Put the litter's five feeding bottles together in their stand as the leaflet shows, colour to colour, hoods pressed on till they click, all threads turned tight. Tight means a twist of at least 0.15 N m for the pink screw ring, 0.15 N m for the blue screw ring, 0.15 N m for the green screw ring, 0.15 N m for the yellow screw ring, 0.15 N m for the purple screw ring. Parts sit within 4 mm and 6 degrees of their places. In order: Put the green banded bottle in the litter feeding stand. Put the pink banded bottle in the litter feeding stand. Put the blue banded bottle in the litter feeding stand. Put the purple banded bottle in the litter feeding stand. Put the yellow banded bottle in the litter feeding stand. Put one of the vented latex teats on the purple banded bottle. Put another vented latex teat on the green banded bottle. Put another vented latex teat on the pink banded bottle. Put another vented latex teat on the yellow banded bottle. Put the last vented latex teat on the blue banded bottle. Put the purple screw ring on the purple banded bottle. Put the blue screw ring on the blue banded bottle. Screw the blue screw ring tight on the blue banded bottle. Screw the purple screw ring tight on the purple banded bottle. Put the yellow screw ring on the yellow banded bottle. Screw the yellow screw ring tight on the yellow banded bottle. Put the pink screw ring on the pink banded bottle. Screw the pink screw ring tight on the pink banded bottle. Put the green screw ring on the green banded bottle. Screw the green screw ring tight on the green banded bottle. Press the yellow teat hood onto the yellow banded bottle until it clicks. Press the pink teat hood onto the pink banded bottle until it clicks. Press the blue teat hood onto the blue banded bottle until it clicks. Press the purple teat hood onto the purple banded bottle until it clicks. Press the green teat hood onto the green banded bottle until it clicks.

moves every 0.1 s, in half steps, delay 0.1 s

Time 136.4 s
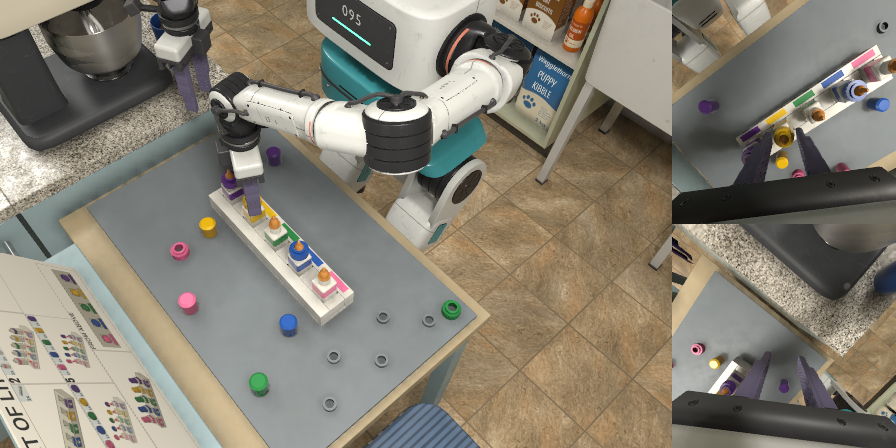C555 R429711474500600500533500594049e411640547 L459727422500600500545500411044e517635381

L500498500502392499500e498482510
L500500500500392500500
L500500500500392500500e498476514
L502500499500404500500
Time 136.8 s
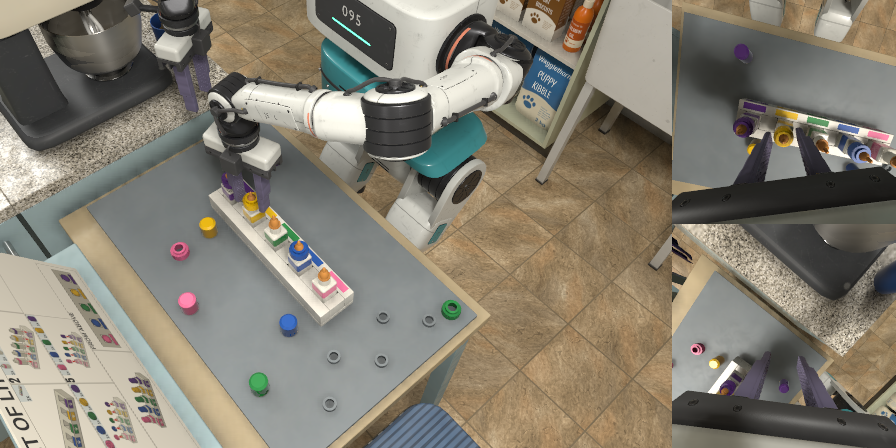C555 R429711474500600500533500594049e411640547 L459727422500600500596500472044e517631384

L500498500500426500500
L500500500500454500500
L500500500500480500500
L500500500
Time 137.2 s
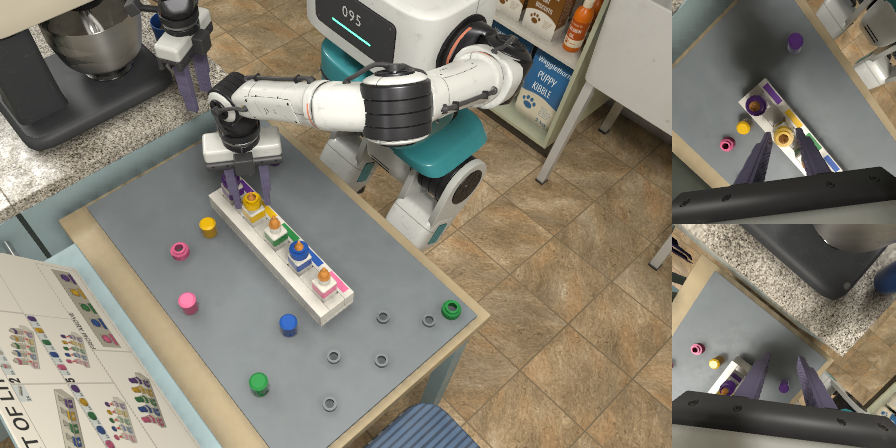C555 R429711474500600500533500594049e411640547 L459727421500600500598500520044e517629385

L500500500500500500500
hold
L500500500500500500460
L500500500500500500460
L500500500500500500460
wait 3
L500500500500500500465
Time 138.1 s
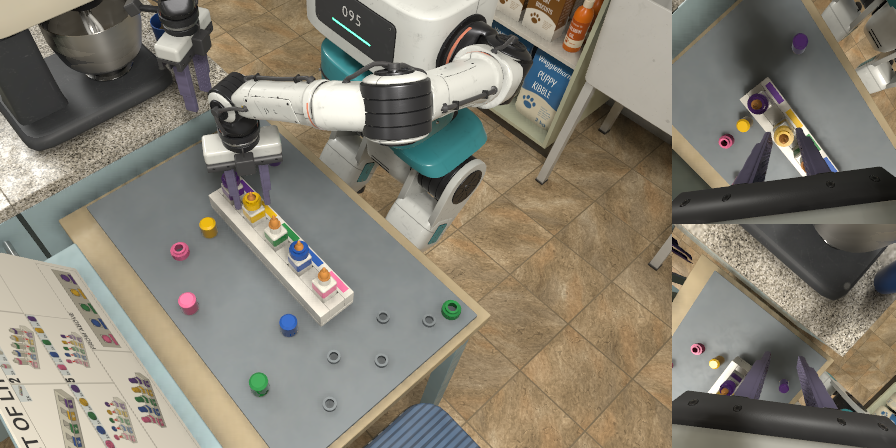C555 R429711474500600500533500594049e411640547 L459727422500600500598500521034e517629385

hold
L500500500500512500500
L500500500500534500500
L500502500500562500500e501510493
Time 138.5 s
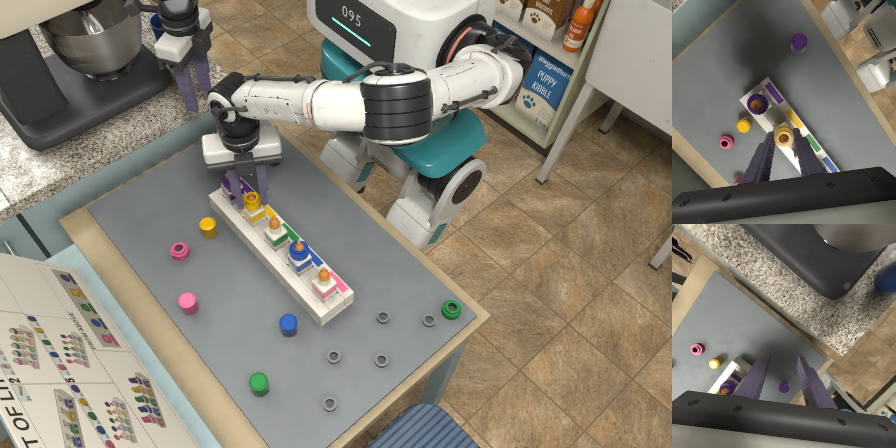C555 R429711474500600500533500594049e411640547 L459727422500600500599500514034e517630385

L500502500500590500500
L500502500500604500500
L500502500500608500500e501522488
L501502502500608500500
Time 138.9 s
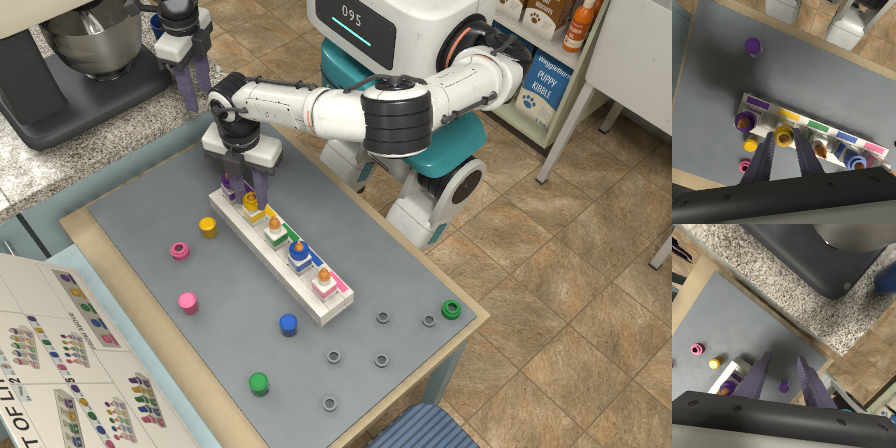C555 R429711474500600500533500594049e411640547 L459727422500600500586500448034e517634382

L501502502500610500500e502520490
L500502500502610499500
L500502500501608497500e499518494
L501502502499608498500
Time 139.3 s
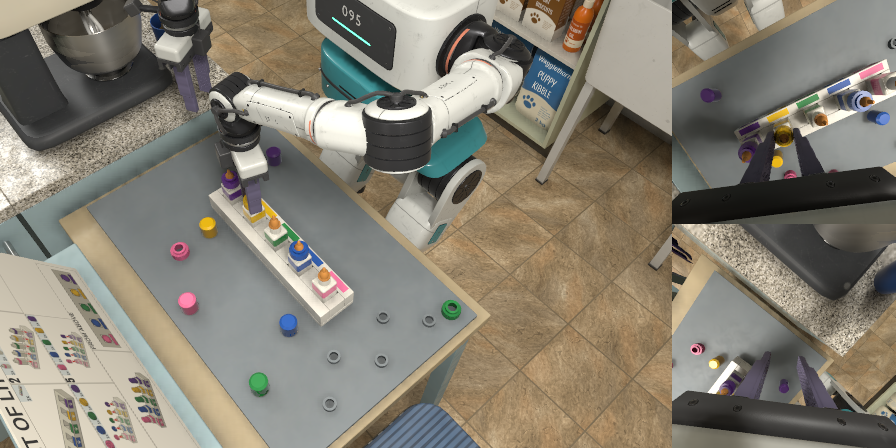C555 R429711474500600500533500594049e411640547 L458727422500600500520500402034e517638380

L501502502500610500500
L503502501500610500500e502512495
L503502501500610500500
L502502499499610498500
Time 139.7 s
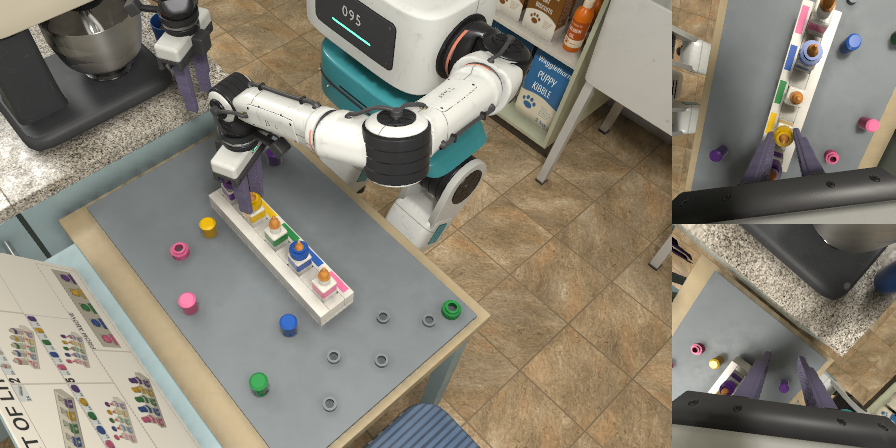C555 R429711474500600500533500594049e411640547 L459727422499600500442499419034e518641379

L502502499501610497500e500516496
L502502499502608499500
L502502499500608500500
L502502499500610500500e499510498
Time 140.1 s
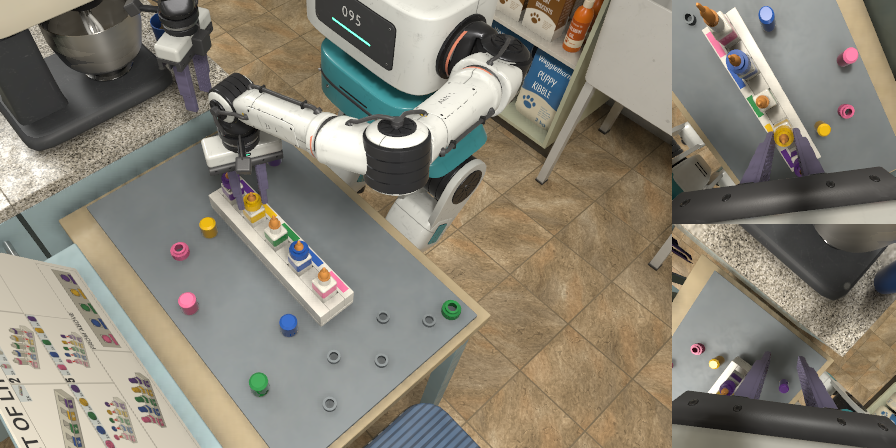C555 R429711474500600500533500594049e411640547 L459727422499600500400499498034e518645378

L502502499499610498500
L500502500500608500500
L502502499500608500500e499510498
L502502499500610500500
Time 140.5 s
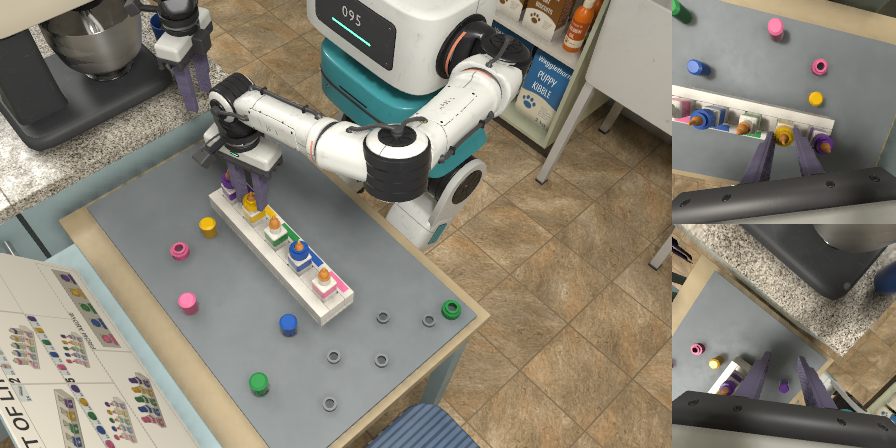C555 R429711474500600500533500594049e411640547 L459727422500600500424500564034e518647377

L500502500500610500500
L500502500500598500500e496506502
L500502500500576500500
L500502500500548500500
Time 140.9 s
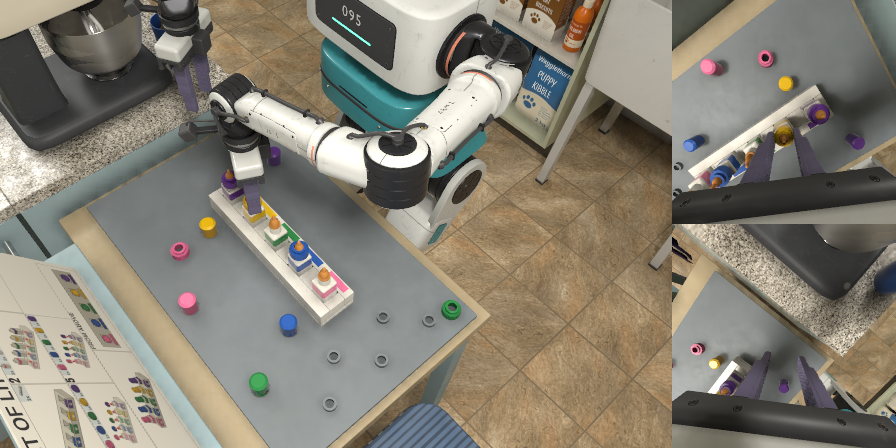C555 R429711474500600500533500594049e411640547 L459728422500600500494500600034e518649377

L500502500500522500500
hold
L500502500500506500500
hold
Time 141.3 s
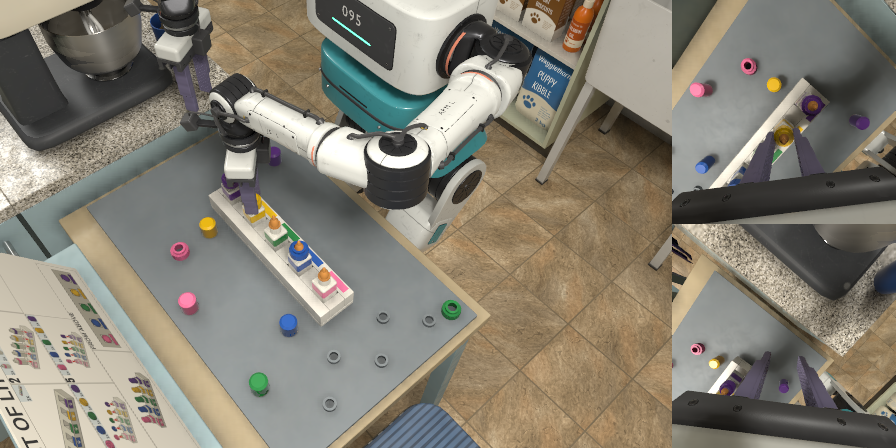C555 R429711474500600500533500594049e411640547 L459728422500600500502500600034e518649377

hold
L500502500500504500518
hold
hold
hold
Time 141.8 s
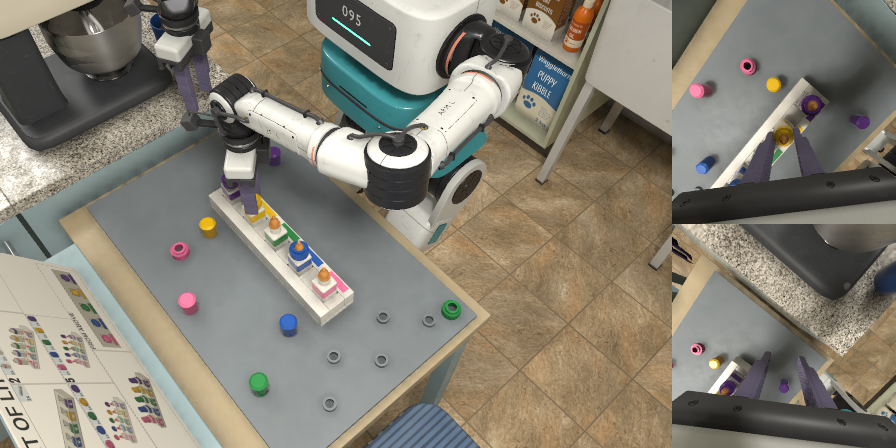C555 R429711474500600500533500594049e411640547 L459728422500600500503500600049e518649377

hold
hold
L500486500
L500462500
